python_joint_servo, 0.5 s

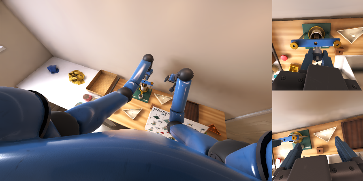R joints -1 15 120 0 -110 15, 553 -208 367, 42 0 -91, -22 -97 -11, 94. L joints -21 42 61 0 -102 -4, 632 3 281, 1 -1 -100, -43 -90 0, 27. Torso joints 833. Base. Camera 97 10 962, 49 8 -87, 15 -99 0
right.servo_j([-0.019, 0.254, 2.091, -0.004, -1.914, 0.267])
right.gripper.move(0.094)
left.servo_j([-0.366, 0.732, 1.058, 0.003, -1.775, -0.075])
left.gripper.move(0.027)
torso.move(0.833)
base.move(0.000, 0.000, 0.000)

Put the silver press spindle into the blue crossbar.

right.servo_j([-0.019, 0.254, 2.089, -0.004, -1.914, 0.267])
left.servo_j([-0.355, 0.766, 0.938, 0.000, -1.701, -0.043])
left.gripper.move(0.019)
